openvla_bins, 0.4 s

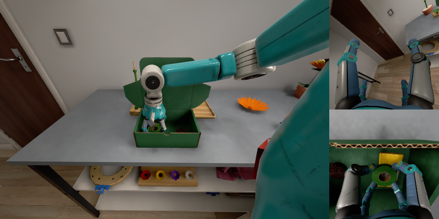R -39 80 457, -1 82 58, -70 -42 58, 48, tips 0 -30 123, 31 0 123, 0 31 123, -30 0 123. L -424 167 -277, -43 -35 84, 90 -29 34, 126, tips 0 73 123, 73 0 123, 0 -73 123, -73 0 123. Base. Head -44 34. Camera 352, 0 -83 -56

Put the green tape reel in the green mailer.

128 128 128 128 128 128 112 128 121 129 137 128 129 128 137 129 118 128 130 128 128 128 128 128 128 255 128 128 128 128 128 128 128 128 128 128 128 128 128 128 128 128 128
